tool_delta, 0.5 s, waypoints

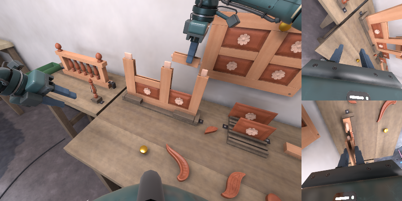R 143 203 454, -7 100 3, -43 -1 -90, 19. L -288 298 335, 44 79 43, 84 -53 12, 51. Base. Head 0 42. Camera 501, 0 67 74, 100 0 0

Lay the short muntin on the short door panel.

R506501507502499501481 L500500500500500500500 B500500500 E500499
